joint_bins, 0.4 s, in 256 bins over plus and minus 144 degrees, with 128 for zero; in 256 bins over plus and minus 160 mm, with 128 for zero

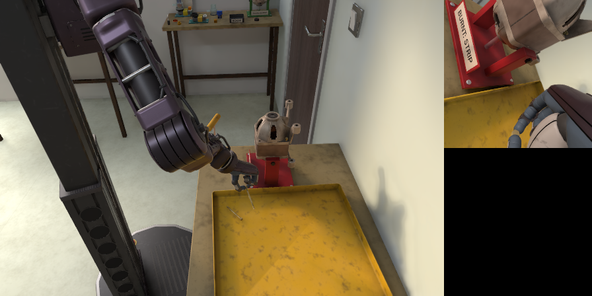R joints 13 51 -76 99 -21 -54 79, 327 -242 97, 4 -28 -96, 99 15 0, 0, tips 15 30 90, 16 46 91, 6 38 54, -8 36 48, -19 35 43. Torso joints 901. Base. Camera 53 -822 767, 26 74 -62, 93 -36 -4

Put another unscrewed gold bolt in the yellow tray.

127 120 127 115 122 131 131 2 128 129 128 129 127 128 128 128 127 128 128 128 128 128 127 128 128 128 128
